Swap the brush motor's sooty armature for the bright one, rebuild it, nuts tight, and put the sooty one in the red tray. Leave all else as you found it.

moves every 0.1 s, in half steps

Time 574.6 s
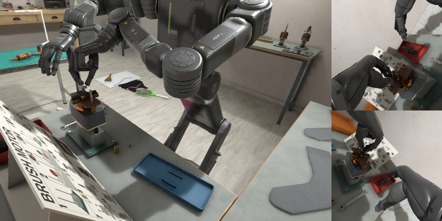C531 R411570425495595469484469406096t515488623i521606624m504606625r487607622l471605602e419522539 L441564394497590456586525545004t515463625i524444626m506443625r490460566l478461560e513543366

L503502491512500498500
L503502491516500497500
L503502491516500499500
L503500491518500499500
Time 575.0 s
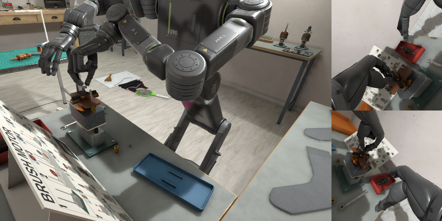C531 R411570425495595469484469406096t515488623i521606624m504606625r487607622l471605602e419522539 L441564394497594466586520548004t515463625i524444626m506444625r490460566l478461560e514544365

L503500491518500497500e510498488
L503500491520500497500e510490484
L503502491518500497500i500500499e510488484
L503502491518500499500e510490486
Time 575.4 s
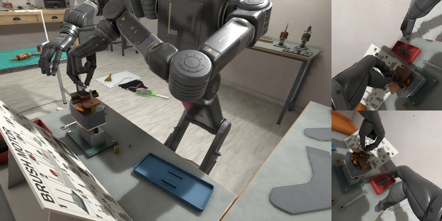C531 R411570425495595470484469406096t515488623i521606624m504606625r487607622l471605602e419522539 L441564393499597477586513549004t515463625i524444625m506444625r490460566l478461560e517543362

L503500491518500499500e512492486
L503500491520500499500e512492486
L503500491520500497500m500498502e512492486
L503502491520498497500i500499501e512492486
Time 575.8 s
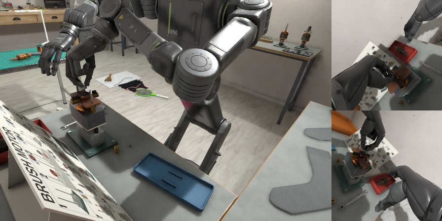C531 R411570425495595470484469406096t515488623i521606624m504606625r487607622l471605602e419522539 L441564392499599488586506550004t515463625i524444625m506444625r490460566l478461560e519541359

L501502494518500499500
L503502493518500499500t499500500
L503502495512500498500
Lm500497502
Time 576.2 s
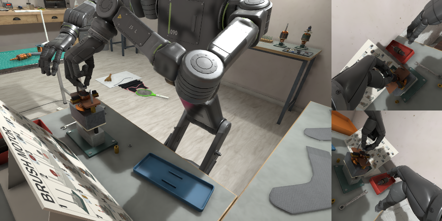C531 R411570425495595470484469406096t515488623i521606624m504606625r487607622l471605602e419522539 L441564392500600499586500551004t515463625i524443625m506445625r490460566l478461560e521542358

Lm500496502
hold
hold
Lm500495502
hold
hold
Li500501500
Lm501495502
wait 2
Lm501494503
hold
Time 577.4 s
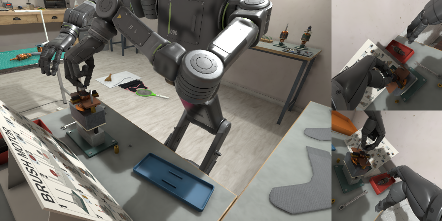C531 R411570425495595470484469406096t515488623i521606624m504606625r487607622l471605602e419522539 L441564392500600499586500551004t515463625i524443626m506444625r490460566l478461560e521542358

Lm500494503
hold
hold
L502504500i499501499
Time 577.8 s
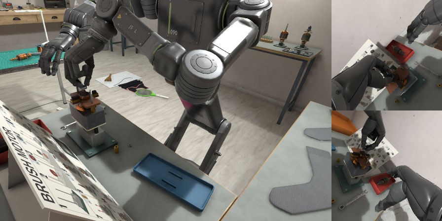C531 R411570425495595469484469406096t515488623i521606624m504606625r487607622l471605602e419522539 L441564392500600499586500551005t515463625i524443626m506444625r490460566l478461560e521542358

L502510500
L502516502
L503522504m501494503
L503526506t501500500
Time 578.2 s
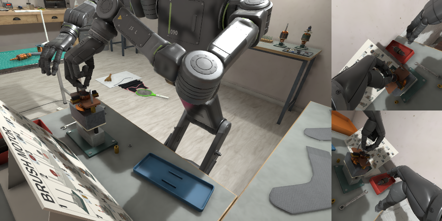C531 R411570425495595469484469406096t515488623i521606624m504606625r487607622l471605602e419522539 L441564392500600499586501551004t514462625i523443625m506444625r490460566l478461560e521542358

Li500502500
hold
Lt501501500
Lm500493504
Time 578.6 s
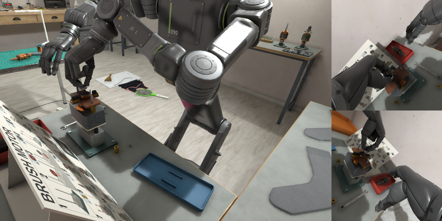C531 R411570425495595469484469406096t515488623i521606624m504606625r487607622l471605602e419522539 L441564393499600499586501551004t514463624i524444625m506444625r490460566l478461560e521542358

hold
hold
hold
Lt502500500
L504524497501500496500m501492504
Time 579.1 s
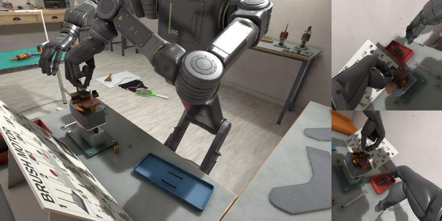C531 R411570425495595469484469406096t515488623i521606624m504606625r487607622l471605602e419522539 L440564393499600499586501551004t514463624i523444625m506444625r490460566l478461560e521542358

L502524498504500485500
L500526498507500479500e486484504
L501526496512500488500e501482492
L505528495517500503500t502501501e525504482
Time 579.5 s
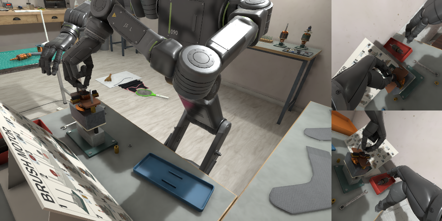C531 R411570425495595469484469406096t515488623i521606624m504606625r487607622l471605602e419522539 L440565393506600503586494551004t514463624i524444625m506444625r490460566l478461560e519539358

L509528494511500517500i500501499m500491504
L512530498501500520500
L508530501488498516500t503501500
L507532503481498509500t503501501
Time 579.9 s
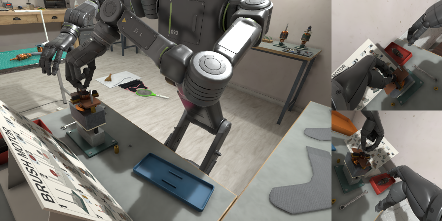C531 R412569425495595469484469406096t515488623i521606624m504606625r487607622l471605602e419522539 L441565392492600504586505551004t515462624i524443625m506443625r490460566l478461560e525542355

L503532504477500496500i500502500
L501532504479500485500t501498500m500499501
L498534500490500473500t501493497i499505498m500504498r500500498l501500498
L497534496501498469500t501490496i498506498m500506497r500500497
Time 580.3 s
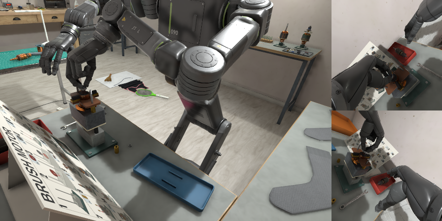C531 R411570425495595469484469406096t515488623i521606624m504606625r487607622l471605602e419522540 L440565393497600491586507550002t515460624i524443625m506443625r490460566l479461559e520539358

L501532494514498473500t501493498i499504499m500504499l501500497
L503528491520500485500t502490497i499505499m500503500r500500497
L507528493514500500500t503486495i499507497m500503499r500500497l501500497
L510528496504500512500t503487495i499505498m500502500r500500497
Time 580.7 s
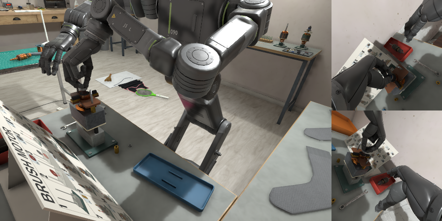C531 R411570425495595469484469406096t515488623i521606624m504606625r487607622l471605602e419522539 L440566393506600500586495551000t514461624i524445625m506448622r490460562l479461556e519539358

L510528498500500512500t502490497i499503499m500500501r500500497l500500498
Lt502491497i499503499r500500497l500500498
Lt502492497i499503499m500500501l500500498
Lm500499501r500499498l500499498
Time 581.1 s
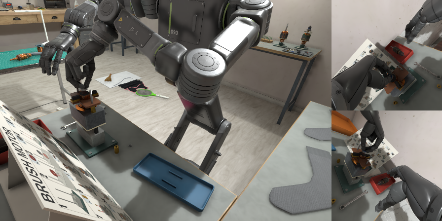C531 R411570425495595469484469406096t515488623i521606624m504606625r487607622l471605602e419522539 L440566393499600499586502551000t514461624i524444625m506448622r491460559l479461554e522541357

hold
Lt502490497i499504499m500500501l500499499
Lt503487495i499505498m500502500r499499499l500499499
Lt503485495i499506498
Lr499499499l500499499
Lr500498499
L504532497t503486495
L504536497t502488496i499505498
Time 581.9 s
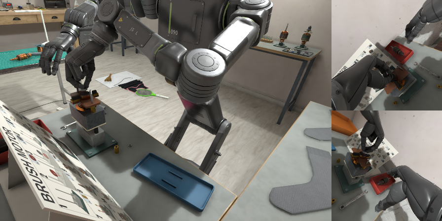C531 R411570425495595469484469406096t515488623i521606624m504606625r487607622l471605602e419522539 L440566393498600499586502551000t514461623i524444625m506448622r490457556l478458551e522541357

L504538497t502489496m500501500
Lt502490497i499504499
Lm500500501
Lt502489496m500501500
